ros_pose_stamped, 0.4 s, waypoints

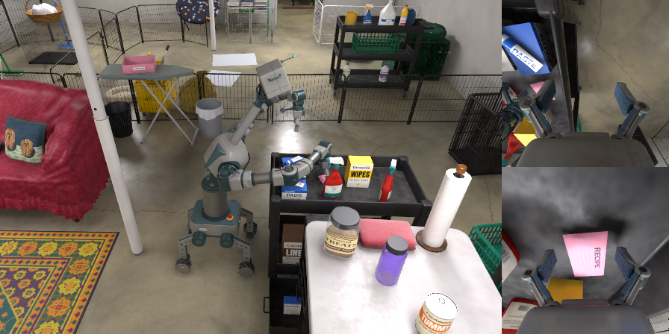R 695 11 729, 10 3 -99, -26 97 0, 96. L 514 239 936, 0 0 -100, 0 100 0, 96. Base. Camera 376 -1791 2086, -6 81 -59, 100 7 0
right_pose: {position: {x: 0.6951, y: 0.0109, z: 0.7290}, orientation: {x: -0.132, y: 0.990, z: 0.007, w: 0.051}}
right_gripper: {position: 0.0960}
left_pose: {position: {x: 0.5139, y: 0.2388, z: 0.9359}, orientation: {x: 0.000, y: -1.000, z: 0.000, w: 0.001}}
left_gripper: {position: 0.0960}
base: {forward: 0.0000, left: 0.0000, turn_left: 0.000}

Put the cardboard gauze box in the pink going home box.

right_pose: {position: {x: 0.6817, y: 0.0052, z: 0.8225}, orientation: {x: -0.132, y: 0.990, z: 0.006, w: 0.045}}
left_pose: {position: {x: 0.5132, y: 0.2390, z: 0.9363}, orientation: {x: 0.000, y: -1.000, z: 0.000, w: 0.001}}
base: {forward: 0.0001, left: 0.0001, turn_left: 0.000}
